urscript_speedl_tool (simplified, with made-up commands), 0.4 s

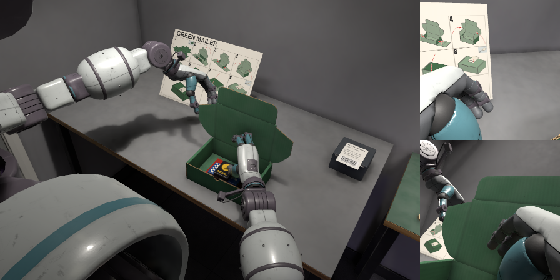R 94 803 842, -25 59 77, 21 -74 64, 75, tips 21 14 153, 30 110 154, 6 110 154. L -4 732 1034, 38 81 -44, -56 -18 -81, 74, tips 17 -10 153, 30 -104 155, 6 -104 154. Base. Camera 900, 1 66 75, 100 -2 0

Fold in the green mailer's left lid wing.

right: speedl(in_tool([0.000, 0.000, 0.000, 0.00, 0.00, 0.00]), a=5)
right: rq_move(62)
right: set_thumb([0.001, -0.017, -0.002])
right: set_index([0.000, 0.000, 0.000])
right: set_middle([0.000, 0.000, 0.000])
left: speedl(in_tool([0.005, 0.000, 0.006, 0.00, 0.02, 0.01]), a=5)
left: rq_move(101)
left: set_thumb([0.007, -0.003, 0.001])
left: set_index([0.000, 0.000, 0.000])
left: set_middle([0.000, 0.000, 0.000])
set_base([0.000, 0.000, 0.000])
